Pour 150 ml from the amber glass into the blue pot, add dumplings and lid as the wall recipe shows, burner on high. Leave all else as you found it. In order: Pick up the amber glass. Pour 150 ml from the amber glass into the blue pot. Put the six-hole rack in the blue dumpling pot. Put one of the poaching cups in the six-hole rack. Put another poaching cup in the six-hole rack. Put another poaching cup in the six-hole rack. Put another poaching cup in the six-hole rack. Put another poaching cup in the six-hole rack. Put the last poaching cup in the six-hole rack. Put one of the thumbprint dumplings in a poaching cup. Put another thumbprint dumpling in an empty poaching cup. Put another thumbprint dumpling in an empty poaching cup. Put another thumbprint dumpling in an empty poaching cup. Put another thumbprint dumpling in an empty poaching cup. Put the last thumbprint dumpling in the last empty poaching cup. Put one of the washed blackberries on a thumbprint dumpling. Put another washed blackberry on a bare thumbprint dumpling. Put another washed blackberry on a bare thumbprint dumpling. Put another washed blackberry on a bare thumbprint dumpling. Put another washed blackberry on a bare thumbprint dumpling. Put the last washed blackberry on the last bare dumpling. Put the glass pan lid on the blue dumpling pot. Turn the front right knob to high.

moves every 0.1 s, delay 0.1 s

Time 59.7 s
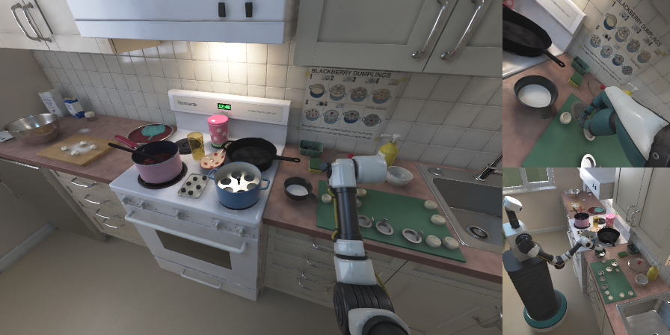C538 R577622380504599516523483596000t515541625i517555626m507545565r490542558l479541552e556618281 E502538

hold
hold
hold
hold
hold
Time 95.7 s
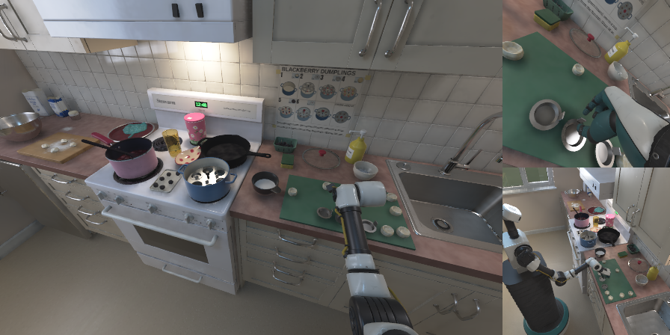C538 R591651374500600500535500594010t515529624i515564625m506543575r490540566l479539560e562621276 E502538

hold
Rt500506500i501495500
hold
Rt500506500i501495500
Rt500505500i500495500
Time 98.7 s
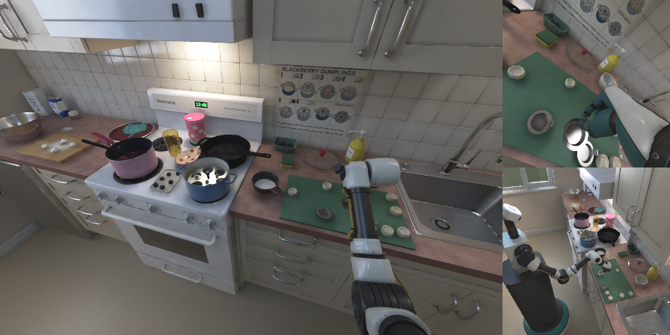C538 R590630374500600501532499595000t515540624i516553626m506544565r490541558l479541552e564616281 E502538

R485481512500475500500
R483492513499473500500
R483496513500473500500
R483498513500473501500
R484498512500473501500
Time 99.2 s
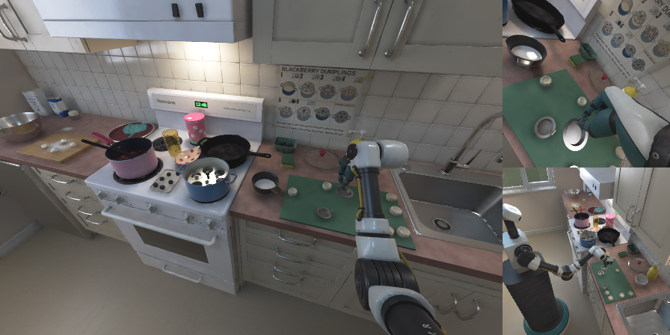C538 R582622381500600500484500599000t515540624i516553626m506544565r490541558l479541552e566608289 E502538

R484497512501473500500
R484497512501474500500
R485498510500478500500
R489498508500483500500
R493498503501491500500
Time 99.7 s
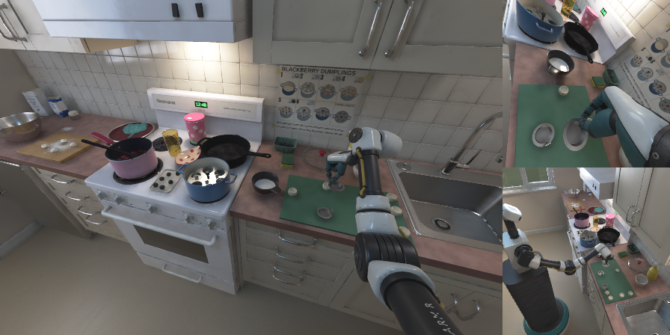C538 R575622388500600500443500582000t515540624i516553626m506544565r490541558l479541552e566597297 E502538

hold
R499498498
hold
hold
B501501503
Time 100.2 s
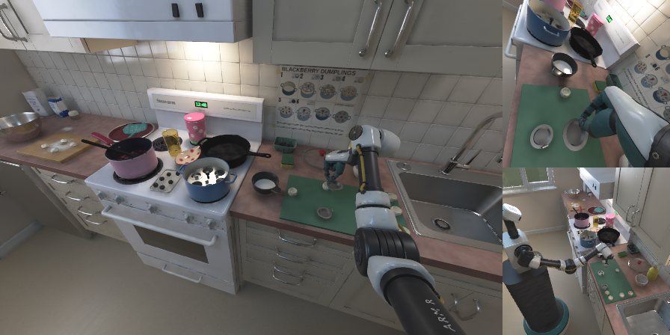C538 R574622388500600501439500579000t515540624i516553626m506544565r490541558l479541552e566595299 E502538

B505504513
B511508528
B516512541
B520516552
B523519561
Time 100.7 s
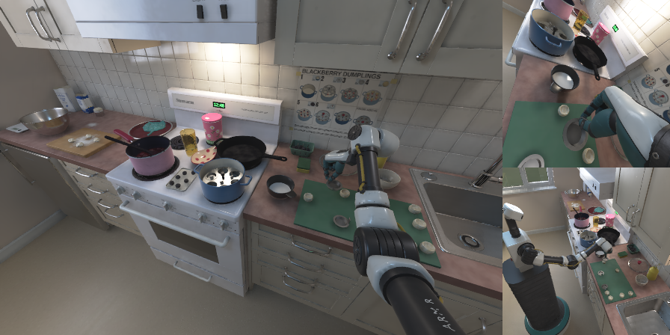C538 R573621389500600501439499579000t515540624i516553626m506544565r490541558l479541552e564595301 E502538

B525521568
B526522572
B526522570
R500497497500500500500 B525521567
B522519561
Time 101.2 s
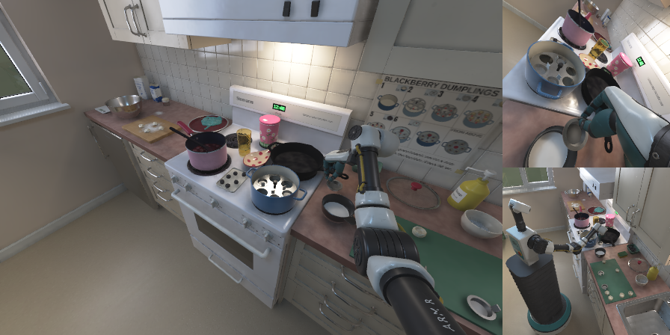C539 R574622388500600500439500579000t515540624i516553626m506544565r490541558l479541552e568595295 E502538

B519516551
B515512541
Rt502507498i501493497r500501500 B510508528
B505504512
hold
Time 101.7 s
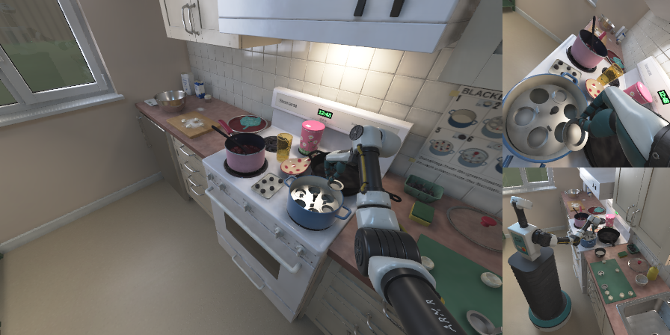C539 R575622388500600500439500579000t515539624i516553625m506544565r490542558l479541552e567595297 E502538

hold
hold
hold
hold
hold
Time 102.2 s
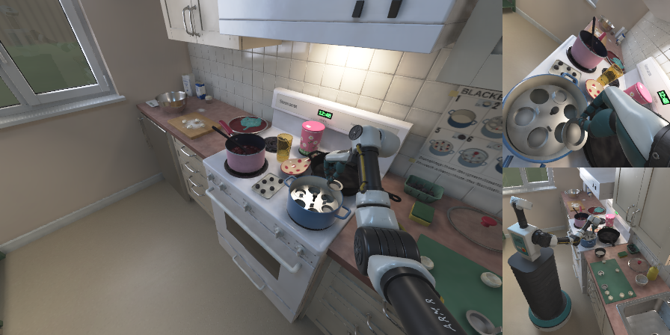C538 R574622389500600500439500579000t516539624i516553625m506544565r490542558l479541552e565594299 E502538

hold
hold
R498508500
R496519502
R495528503500499500500
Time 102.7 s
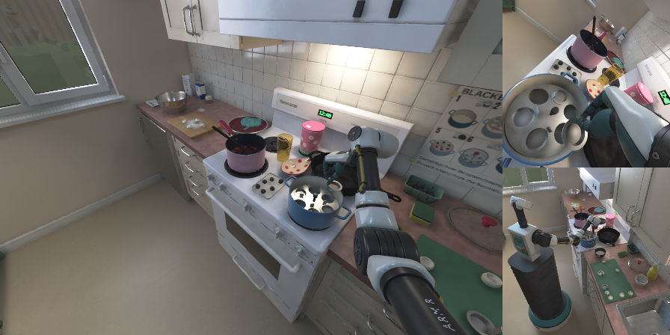C538 R574624389500600500439500579000t516539624i516553625m506544565r490542558l479541552e565595299 E502538

R496529502
R497525500
R498519499
R499515498
R499514498t501506498i501495498
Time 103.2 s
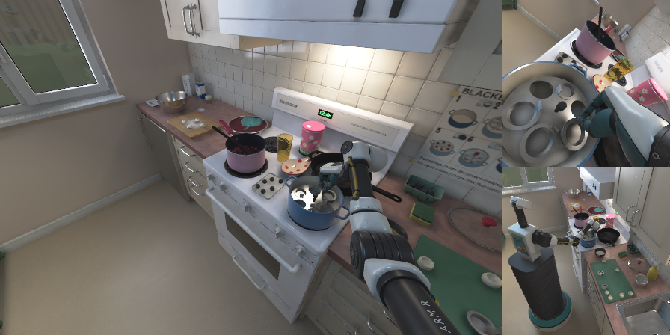C538 R573637390500600500439500579000t516539624i516553625m506544565r490542558l479541552e564597298 E502538

R499508499t500502500i500498500
Rt500499500i500501500
Rt500497500i500503500
Rt500495499i499505499
R499498498t500494500i499507500m500499503r500498503l500498502
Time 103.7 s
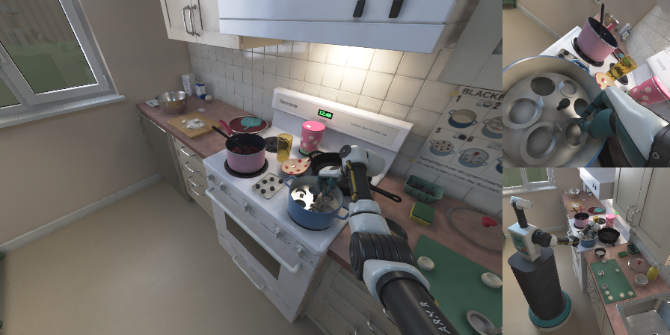C538 R573641390500600500439500579000t516537624i516555625m507545565r490542558l479541552e564597298 E502538

Rt500496500m500498504r500497504l501498503
Rm500498505r500499506l500499505
Rm500498504l500500504
Rm500500502r500501503
Rm500500502r500500502l500500502
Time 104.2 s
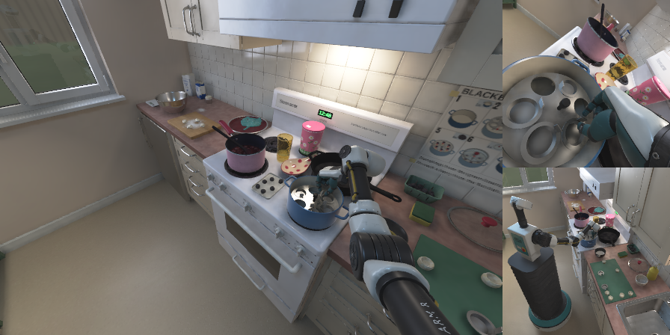C538 R573641390500600500439500579004t515533624i515561625m507542571r490540564l478539558e564597298 E502538

hold
Rm500500502r500500501
Rm500501502
R499490499
R499477499
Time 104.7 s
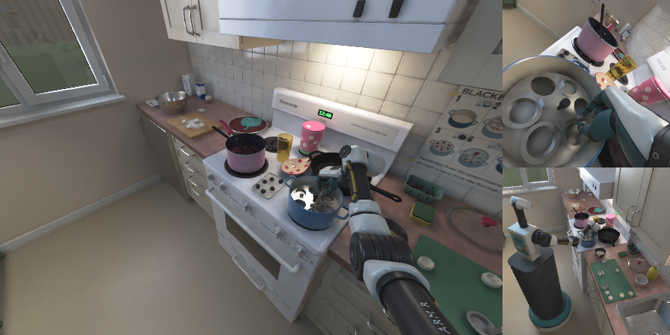C538 R573641390500600500439500579005t516532624i515562625m507542573r490540566l478539559e564597298 E502538

R501462497500502500500
R506451492500505500500
R517457484500511500500t500497500i500503500
R531474474500520500500
R540491467499526500500
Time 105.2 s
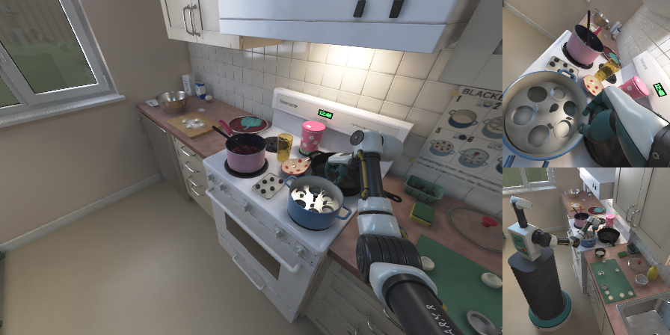C538 R577623387500600501445499584006t515532624i515562625m507543574r490540566l478539559e567598296 E502538

R543498465499529500500
R542498466500529500500
R540498468500528500500
R540498468499528500500
R541499467499529500500
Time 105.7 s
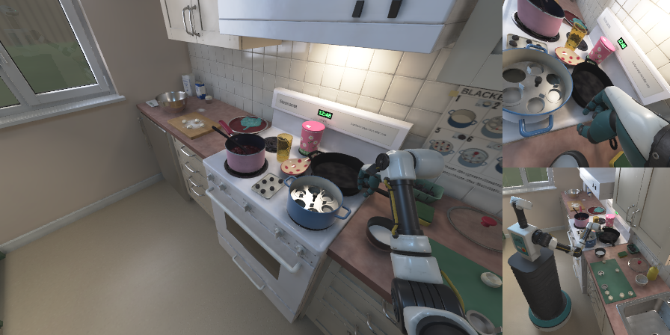C538 R598621371500600501491499600009t515529624i516564625m507543574r490540566l478539559e581610279 E502538

R540498467500528500500
R541498467500529499500
R542498466500529499500
R542498466500528500500
R544498465500529500500
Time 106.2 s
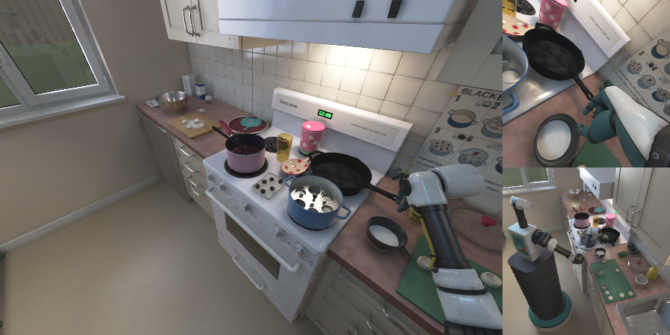C538 R622621352501600501546499589009t515529624i516564625m507543574r490540566l478539559e596611262 E502538

R544498465499529500500
R543498465499529500500
R543498466500528500500
R542498467500528500500
R542497467500529500500
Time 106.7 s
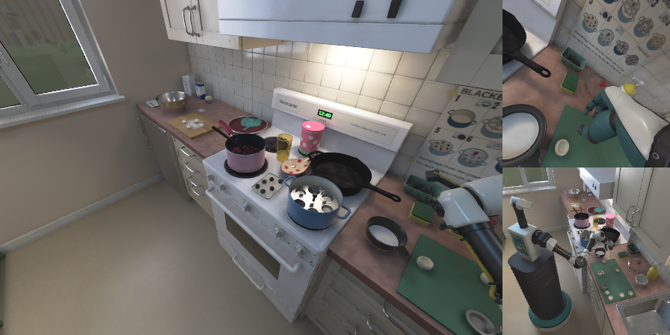C538 R645621335500600500584500554009t515529624i516564625m507543574r490540566l478539559e611601246 E502538

R540498468500529500500
R540498467500529499500
R540498468500528499500
R541497467499529500500
R541498467499529500500
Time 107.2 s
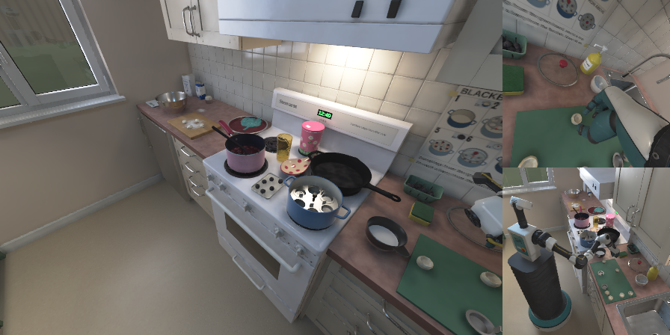C538 R667621318500600501600500505009t515529624i516564625m507543574r490540566l478539559e619589239 E502538

R541498467500528499500
R538499469500526499500
R531498474500521500500
R519499483499513500500
R507498492499506499500
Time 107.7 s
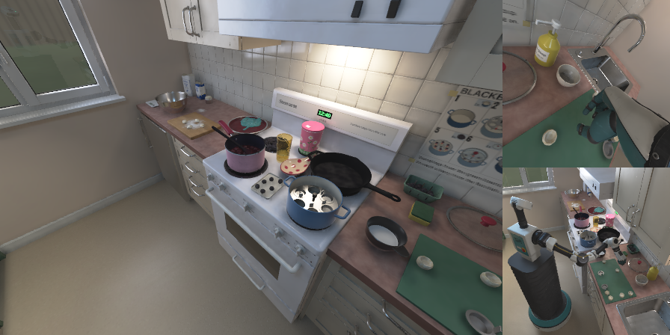C538 R686621303500600501592501462009t515529624i516564625m507543574r490540566l478539559e618588245 E502538

R499499498
hold
hold
hold
hold
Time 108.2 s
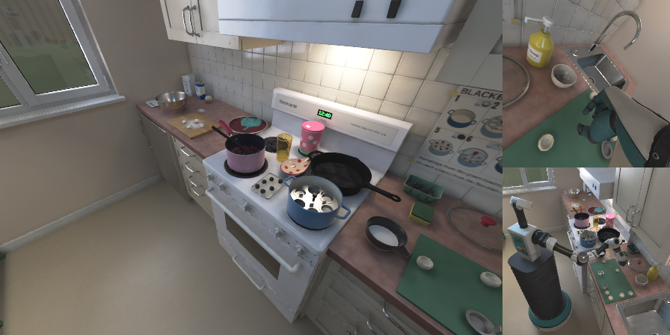C538 R688621302501600500591499459009t515529624i516564625m507543574r490540566l478539559e617588247 E502538

hold
hold
hold
B501503498
B505512492
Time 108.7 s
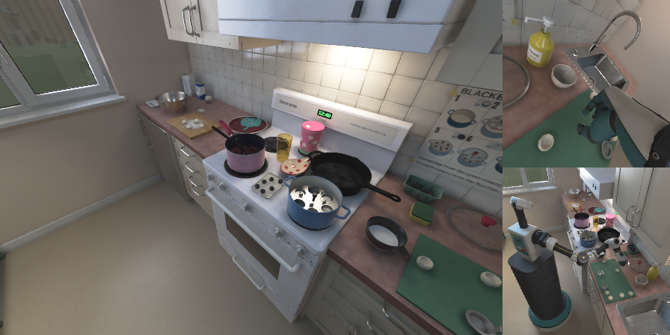C538 R688621302500600500591499459009t515529624i516564625m507543574r490540566l478539559e617589247 E502538

B510524484
B515536476
B519545470
B522552466
B524556463
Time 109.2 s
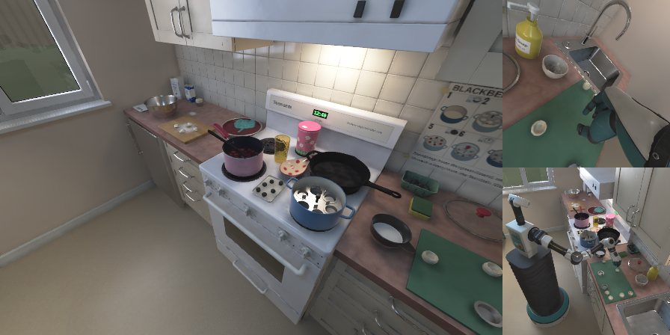C538 R686621303501600500591499460009t515529624i516564625m507543574r490540566l478539559e616588247 E502538

R499500500 B523555463
B522553464
B520547468
R501500499 B516538474
B512528481
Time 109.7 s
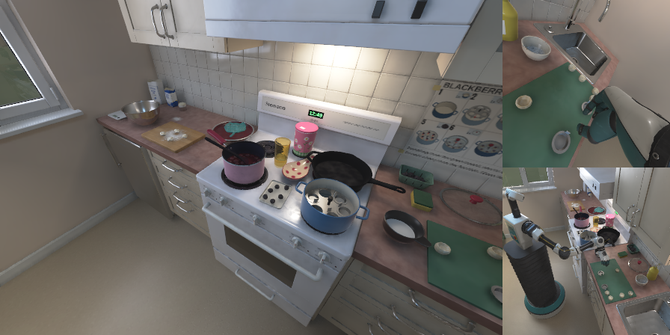C538 R689621302501600500591499459009t515529624i516564625m507543574r490540566l478539559e621589247 E502538

B506516489
hold
hold
hold
hold
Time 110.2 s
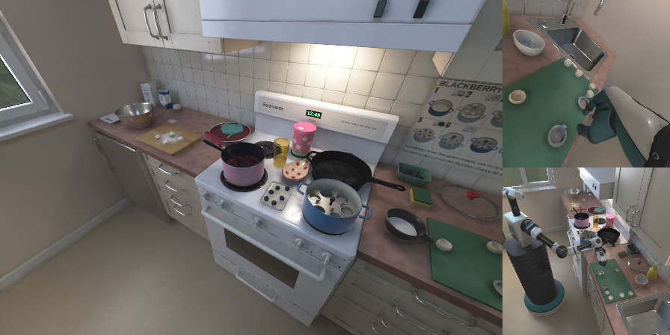C538 R688622302500600500591500459009t515529624i516564625m507543574r490540566l478539559e617589247 E502538

hold
hold
hold
hold
hold
